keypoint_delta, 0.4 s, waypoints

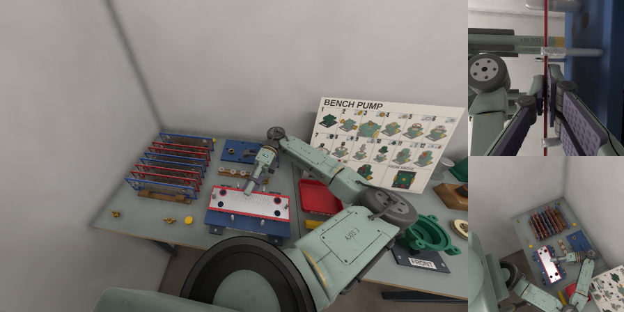R 46 438 250, -48 14 -86, 2 99 15, 3. Base. Camera 517, 0 74 67, 100 0 0

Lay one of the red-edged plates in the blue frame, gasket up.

R500525500500506501500497499 B500500500
